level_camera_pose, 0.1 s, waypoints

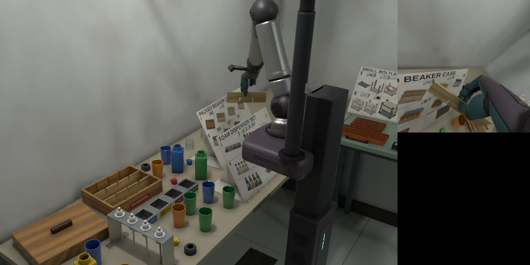R 224 704 1927, -1 99 12, -6 -12 99, 0, tips 15 39 124, 24 54 125, 7 53 125, -10 43 56, -22 42 51. Base. Camera 1026, 0 43 90, 100 0 0
R556676732499599512494488599000t500500500i500500500m500500500r500500500l500500500 B500500500

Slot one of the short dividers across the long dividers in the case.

R542674724496599511473488595000t502514495i498494498m499492496l501499501
